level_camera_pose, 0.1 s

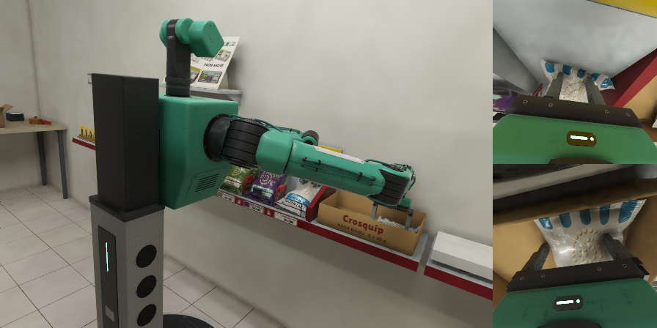R 598 497 1067, -6 99 -9, 79 -1 -61, 110. L 316 417 1281, 16 96 21, 80 0 -60, 44. Base. Camera 496, 2 26 96, 100 -8 0
R649624517494599491579499439110 L579604570516596521580500440044 B500500500

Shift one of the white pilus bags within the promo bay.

R650625516494599491579499438079 L580602573516596522580500440045
